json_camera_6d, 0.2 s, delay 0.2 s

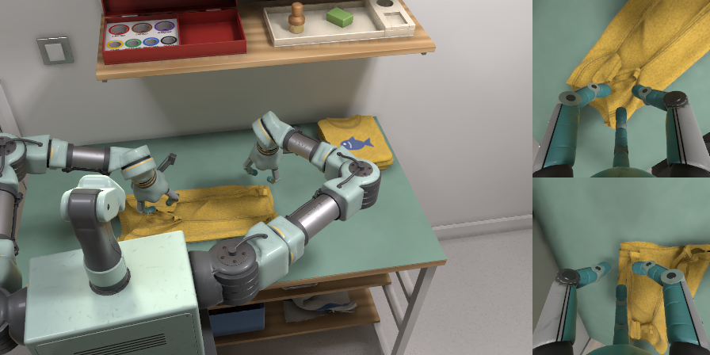R -5 -19 1585, -6 42 90, -40 82 -41, 37, tips 0 -26 147, 23 13 147, -23 13 147. L -293 64 1488, 5 42 91, 99 11 -11, 36, tips 0 26 146, 23 -13 146, -22 -13 146. Base. Camera 1993, 1 -71 -70
{"right": {"position": [-0.005, -0.019, 1.585], "rotation": [0.915, 0.385, -0.116, -0.397, 0.820, -0.413], "gripper": 0.037, "thumb": [0.000, -0.026, 0.147], "index": [0.023, 0.013, 0.147], "middle": [-0.023, 0.013, 0.147]}, "left": {"position": [-0.293, 0.064, 1.488], "rotation": [0.145, -0.901, 0.408, 0.988, 0.111, -0.106], "gripper": 0.036, "thumb": [0.000, 0.026, 0.146], "index": [0.023, -0.013, 0.146], "middle": [-0.022, -0.013, 0.146]}, "base": [0.000, 0.000, 0.000]}

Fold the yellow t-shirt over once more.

{"right": {"position": [-0.005, -0.024, 1.581], "rotation": [0.932, 0.341, -0.119, -0.357, 0.818, -0.451], "gripper": 0.037, "thumb": [0.000, -0.026, 0.147], "index": [0.023, 0.014, 0.147], "middle": [-0.023, 0.013, 0.147]}, "left": {"position": [-0.286, 0.063, 1.483], "rotation": [0.106, -0.889, 0.446, 0.993, 0.069, -0.098], "gripper": 0.036, "thumb": [0.000, 0.026, 0.146], "index": [0.023, -0.013, 0.146], "middle": [-0.022, -0.013, 0.146]}, "base": [0.000, 0.000, 0.000]}
